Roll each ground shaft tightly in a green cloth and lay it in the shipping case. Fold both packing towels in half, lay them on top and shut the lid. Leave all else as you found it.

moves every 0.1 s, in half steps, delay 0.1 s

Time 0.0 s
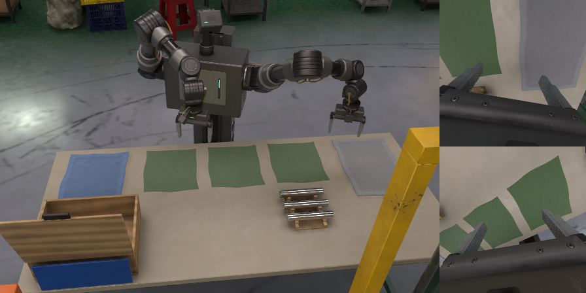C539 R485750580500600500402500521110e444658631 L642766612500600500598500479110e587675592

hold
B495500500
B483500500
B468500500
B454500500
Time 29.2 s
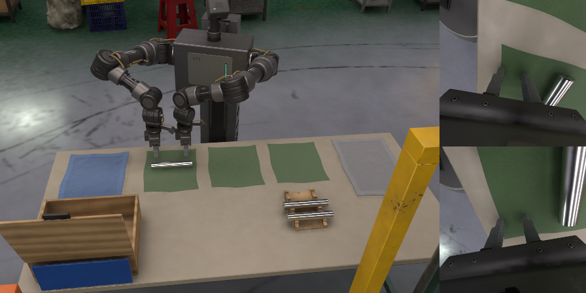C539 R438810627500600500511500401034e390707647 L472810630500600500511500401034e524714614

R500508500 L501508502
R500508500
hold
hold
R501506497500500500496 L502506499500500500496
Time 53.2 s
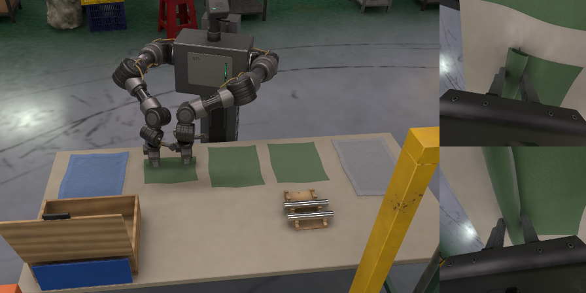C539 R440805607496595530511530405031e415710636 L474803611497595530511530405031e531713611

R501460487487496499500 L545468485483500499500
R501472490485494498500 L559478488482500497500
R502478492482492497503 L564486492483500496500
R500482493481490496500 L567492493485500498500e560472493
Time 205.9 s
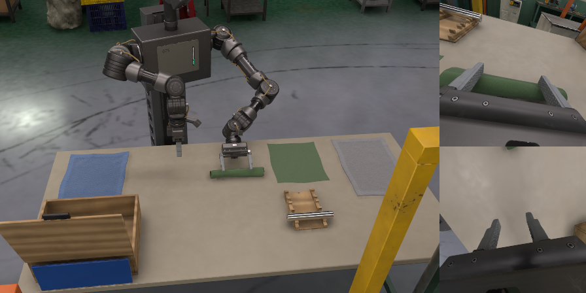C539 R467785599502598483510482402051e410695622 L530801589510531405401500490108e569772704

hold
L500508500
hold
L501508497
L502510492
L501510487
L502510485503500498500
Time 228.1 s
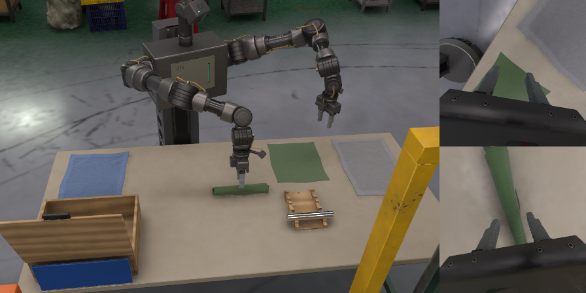C539 R532800569502598483510483402054e475712597 L629778645500600500552500415051e617694704

R498528497
R498528497500498500500
R500524496
R499520498
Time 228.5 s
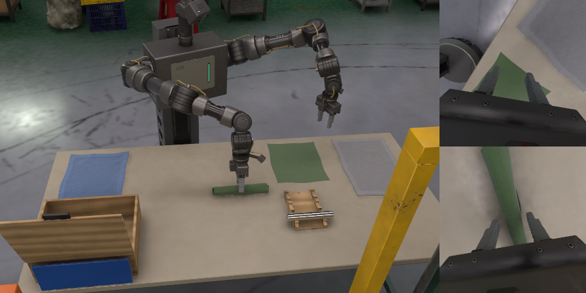C539 R532805569502598483511483402054e475715596 L629778645500600500552500415051e617694704

R499514498
hold
hold
hold
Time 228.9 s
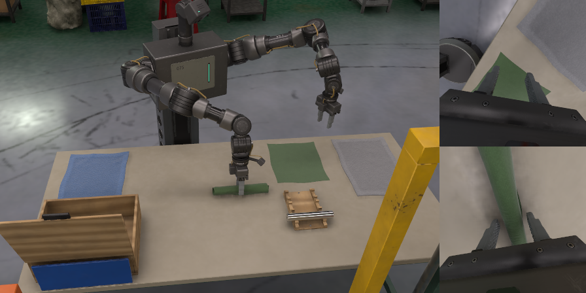C539 R532809568502598483512483402054e475718596 L630778645500600500552500415051e617694704

R500500500500500500490
hold
hold
hold
hold
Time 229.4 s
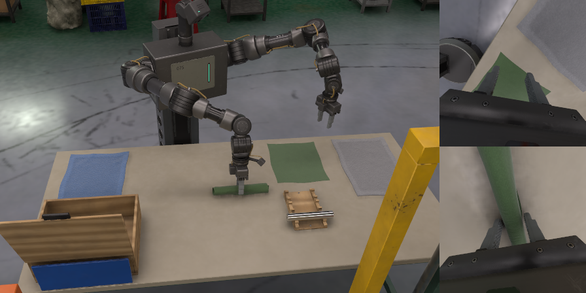C539 R532809568502598483512483402044e475718596 L630778645500600500552500415051e617694704

hold
R498498501500500500493
hold
R500500500
R500500500
R500500500500500500463
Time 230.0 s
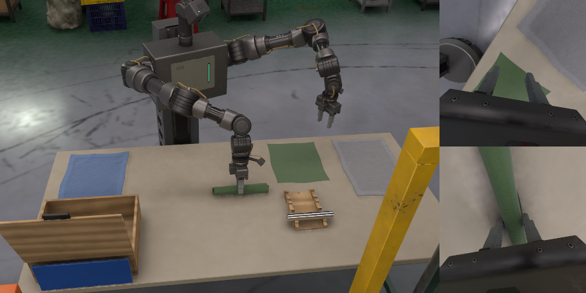C539 R532808568502598483512483402037e475718596 L629778645500600500552500415051e617694704

hold
hold
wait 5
R498494501
R498486501
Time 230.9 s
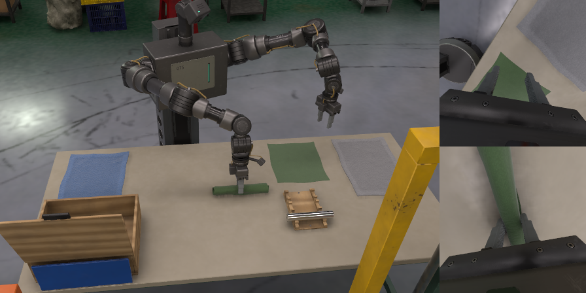C539 R532808568502598483512483402032e475718596 L629778645500600500552500415051e617694704

R498474501
R498460501
R498448504
R495434503
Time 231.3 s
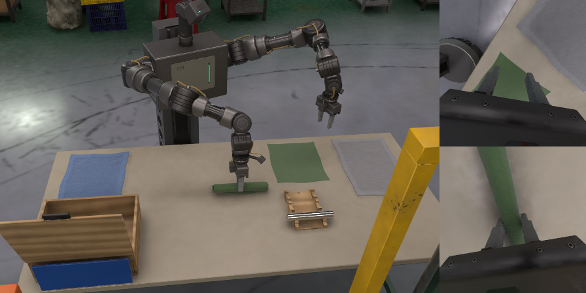C539 R532804568502599483512483402032e475715596 L630778645500600500552500415051e617694704

R485426495e485450498
R474426486500498500500e471446492
R458438475500492500500e455450481
R446448463499488498500e442456473
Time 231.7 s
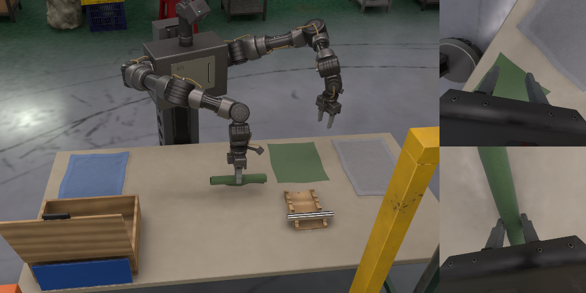C539 R528792566502599483513483402032e471707595 L630778645500600500552500415051e617694704

R437458457499486498500e437460472
R436464455497488499500e435468473
R434468457497488499500e439472475
R436468455497488499500e437472479
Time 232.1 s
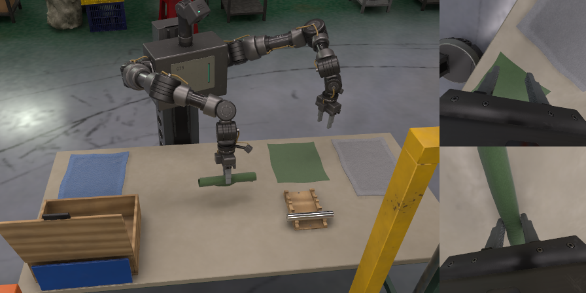C539 R516785558504598483521482404032e459699589 L629778645500600500552500415051e617694704

R435466454500488500500e439476482
R433466455500488500500e440478484
R435466454499488498500e441478486
R436468455497486499500e443478489
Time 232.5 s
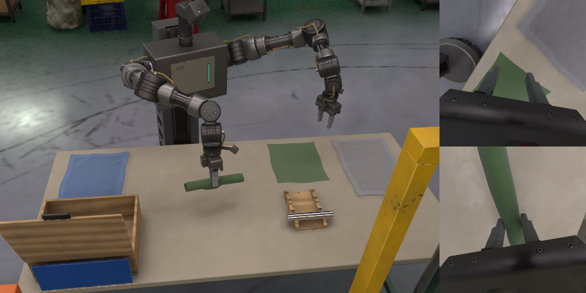C539 R503780548506598483529482406032e446695585 L630778645500600500552500415051e617694704

R436468455497486499500e445480492
R436466455497488499500e446480494
R433466455497488499500
R436464455499488498500e449496490
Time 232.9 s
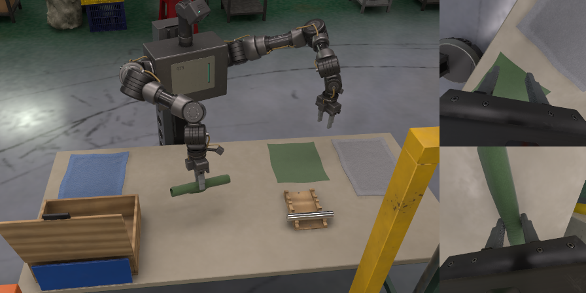C539 R491775538507598482537481409032e435692583 L630778645500600500552500415051e617694704

R434466457500488500500e452500492
R436468455500488500500e459496495
R440468458497488499500
R445468462497488499500
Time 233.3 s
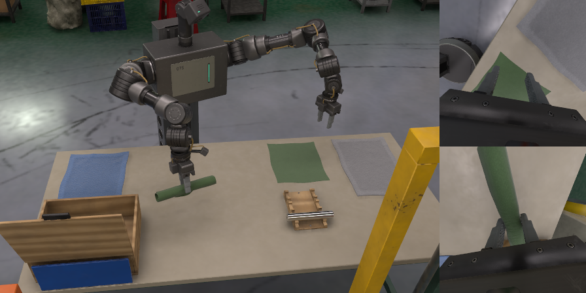C539 R478770529509598483545481413032e426691581 L629778645500600500552500415051e617694704

R452472469497490499500e475502497
R461476475497492499500e481504496
R472482482e487500499
R481484489e496494500
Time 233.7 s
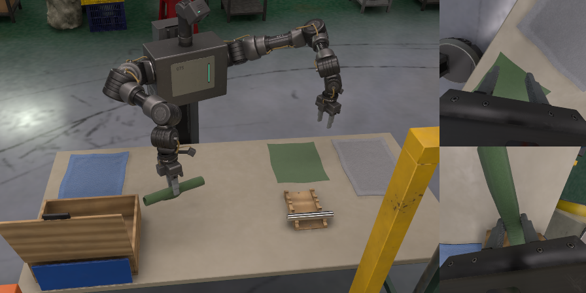C539 R469766522511598483551480416032e420691581 L629778645500600500552500415051e617694704

R491486496500498500500e499494503
Re501496502
R501492502
hold
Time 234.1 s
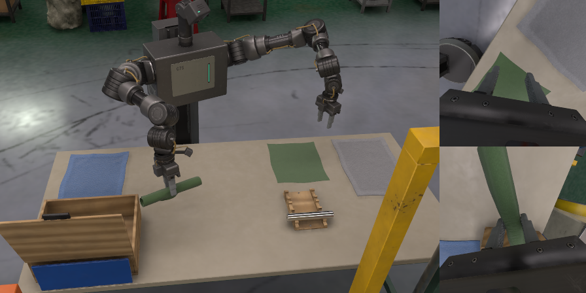C539 R467765521511598483551480417032e420691581 L629778645500600500552500415051e617694704

hold
hold
hold
B505500494
B515500481
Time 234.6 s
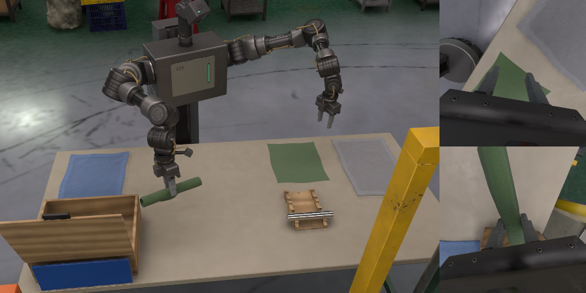C539 R467766521511598483551480417032e420691581 L629778645500600500552500415051e617694704

R497494499 B528499464
L499502491 B539498450
R492502491 B548497440
L496500493 B553497434
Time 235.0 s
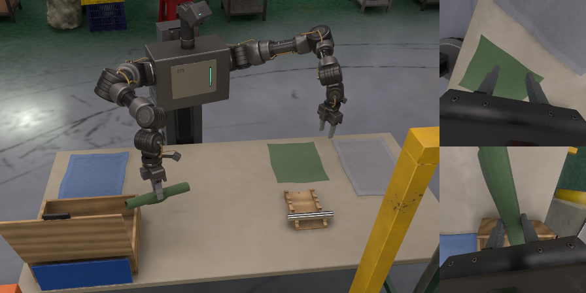C539 R453765513509598482543480412032e411691576 L627778620500600499544499410051e620694679

B556497430
B555496430
B551497435
B544497445
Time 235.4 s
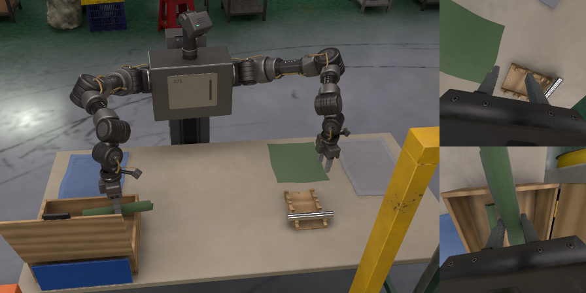C539 R419765497505598481524480405032e392691568 L612778565500600500524500403051e617694625

B536498456
L503496508 B524499470
R508484509 L505496511 B512499486
R510484508 L508498512
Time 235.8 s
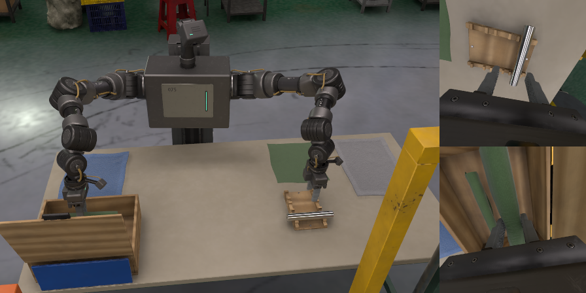C539 R395766489503598481511480403032e379691565 L595778531500600501510501401051e610694590

hold
hold
hold
hold
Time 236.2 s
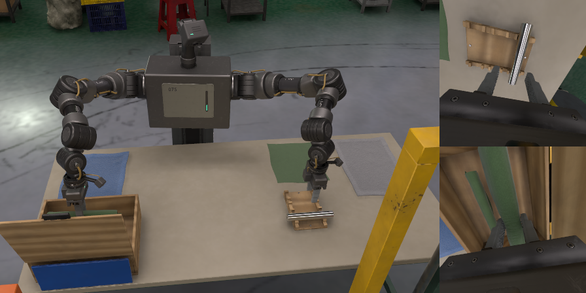C539 R396765490502598480510480403032e379691564 L596778531500600500510500400051e610694589

hold
hold
B500500500
hold
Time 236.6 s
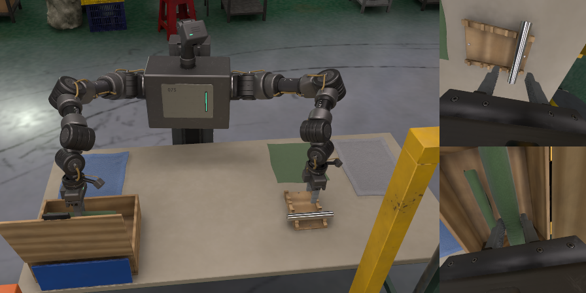C539 R395766490502598480510480402032e378691565 L595778531500600500510500400051e610694589

hold
hold
hold
R502496503
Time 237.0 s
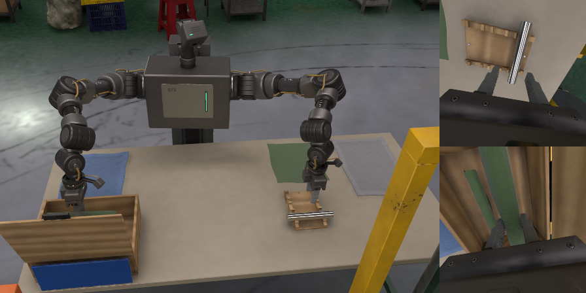C539 R395766490502598480510480402032e378691565 L595778531500600500510500400051e610694589

R503504501
R503514498497500499500
R504520495
R504530495496500500500
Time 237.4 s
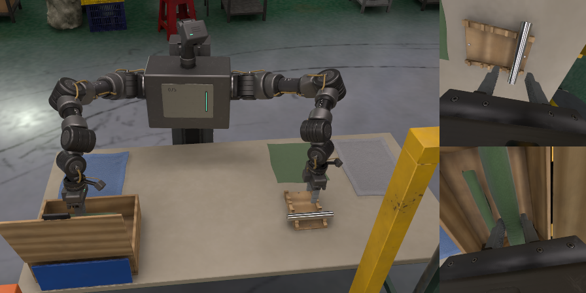C539 R395768489502598479510479403032e378693564 L595778531500600500510500400051e610694589

R505538492496498500500
R505544492494498499500
R506548491
R506550494
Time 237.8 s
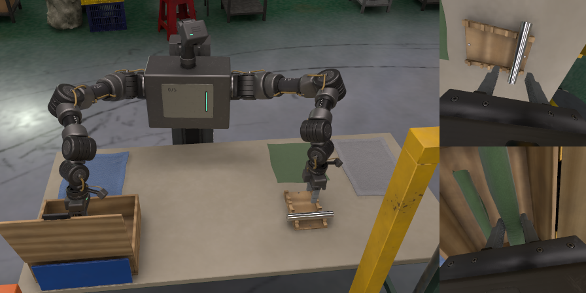C539 R396778487503597477511476403032e376698563 L595778531500600500510500400051e610694589

R505550497500500500500
R502548499503500501500
R500542500503500501500
R500536500503500501500
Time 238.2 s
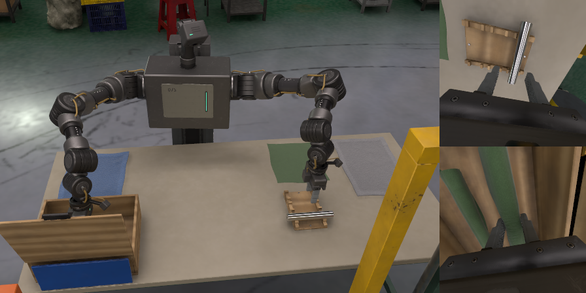C539 R397789486503597478511478403032e376705560 L595778531500600500510500400051e610694589

R501528502
R501516502
R501508502500500500500
R501500502
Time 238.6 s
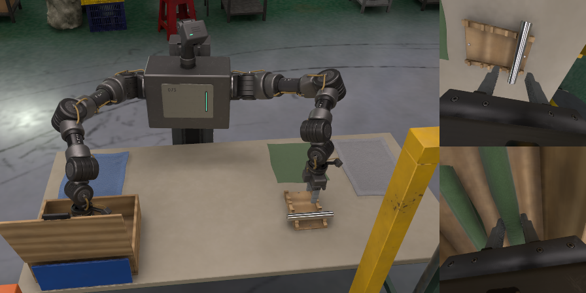C539 R396796486502598479511479403032e377710558 L595778531500600500510500400051e610694589

hold
hold
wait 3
R500488504
hold
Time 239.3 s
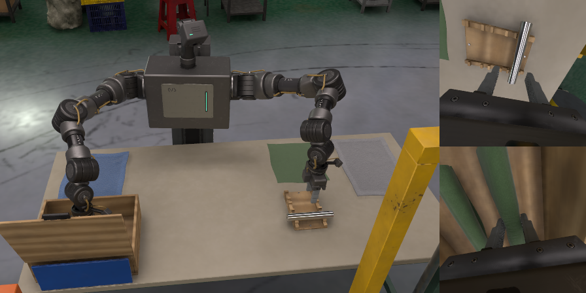C539 R397797486502598479511479403032e378711558 L595778531500600500510500400051e610694589

hold
hold
hold
R501494502500500500500
R500496504
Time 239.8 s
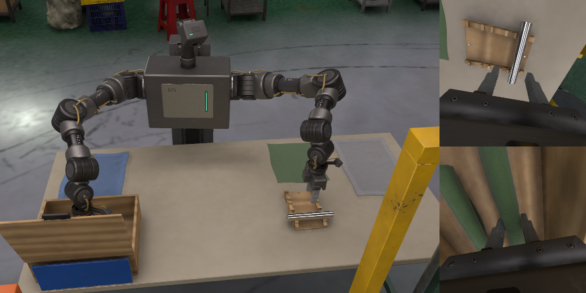C539 R396796486502598479511479403032e377710558 L595778531500600500510500400051e610694589

R499500510503500501500
R499504513
R500506514504500500500
R500508514504500500500
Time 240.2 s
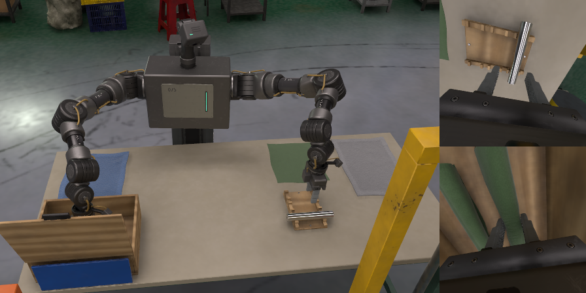C539 R396798488502598481511481402032e378711558 L595778531500600500510500400051e610694589

R498508515506500501500
R497508518506500501500
R498506520506500501500
R498504520507500500500
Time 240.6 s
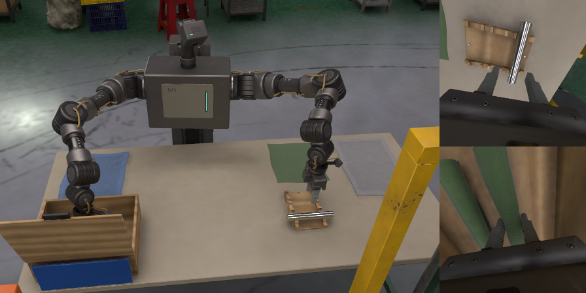C539 R396801490502599485511485402032e378713558 L595778531500600500510500400051e610694589

R499504517507500500500
R500502514510500501500
R500502512508500502500
R501498509506500501500
